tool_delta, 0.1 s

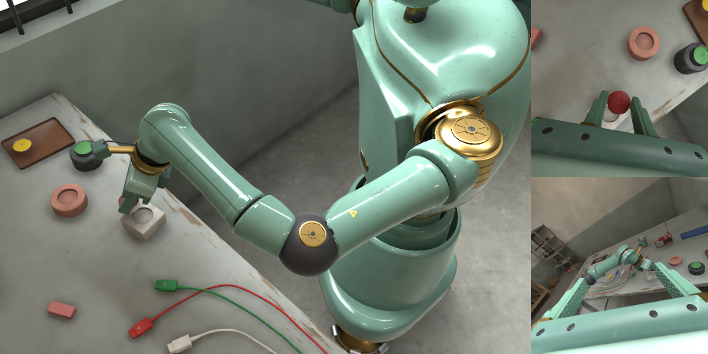R -24 459 828, -38 24 -89, -83 32 45, 110. L -223 773 575, -44 90 1, 1 0 100, 37. Camera 846, 4 77 63, 100 -5 0

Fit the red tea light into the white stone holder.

R500501500500500500500 L491492504501499500497
